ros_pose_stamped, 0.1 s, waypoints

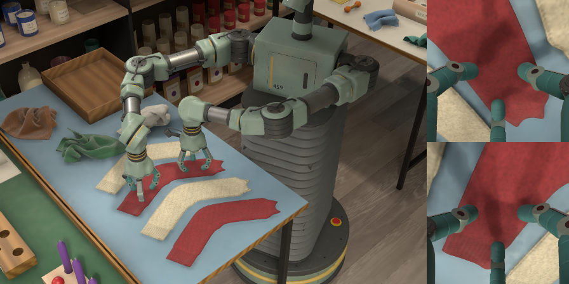R 572 -322 26, 0 0 -100, 0 100 0, 50, tips 0 -33 147, 28 16 147, -29 16 147. L 391 -228 26, 0 0 -100, -81 -59 0, 50, tips 0 33 147, 28 -16 147, -29 -16 147. Base. Camera 1600 472 1315, -68 -35 -65, -44 90 -2
right_pose: {position: {x: 0.5724, y: -0.3223, z: 0.0256}, orientation: {x: -0.002, y: -1.000, z: 0.000, w: 0.002}}
right_gripper: {position: 0.0499}
right_thumb: {thumb_x: 0.0000, thumb_y: -0.0330, thumb_z: 0.1468}
right_index: {index_x: 0.0285, index_y: 0.0163, index_z: 0.1465}
right_middle: {middle_x: -0.0286, middle_y: 0.0165, middle_z: 0.1468}
left_pose: {position: {x: 0.3910, y: -0.2280, z: 0.0258}, orientation: {x: -0.890, y: 0.455, z: -0.001, w: 0.000}}
left_gripper: {position: 0.0497}
left_thumb: {thumb_x: 0.0000, thumb_y: 0.0331, thumb_z: 0.1468}
left_index: {index_x: 0.0284, index_y: -0.0162, index_z: 0.1466}
left_middle: {middle_x: -0.0285, middle_y: -0.0160, middle_z: 0.1466}
base: {forward: 0.0000, left: 0.0000, turn_left: 0.000}

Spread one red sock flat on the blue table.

right_pose: {position: {x: 0.5730, y: -0.3227, z: 0.0217}, orientation: {x: 0.003, y: -1.000, z: 0.000, w: 0.001}}
right_thumb: {thumb_x: 0.0000, thumb_y: -0.0327, thumb_z: 0.1470}
right_index: {index_x: 0.0288, index_y: 0.0166, index_z: 0.1466}
right_middle: {middle_x: -0.0288, middle_y: 0.0160, middle_z: 0.1466}
left_pose: {position: {x: 0.3906, y: -0.2278, z: 0.0221}, orientation: {x: -0.892, y: 0.451, z: -0.001, w: 0.000}}
left_gripper: {position: 0.0500}
left_index: {index_x: 0.0288, index_y: -0.0163, index_z: 0.1467}
left_middle: {middle_x: -0.0289, middle_y: -0.0161, middle_z: 0.1467}
base: {forward: -0.0003, left: 0.0000, turn_left: 0.000}
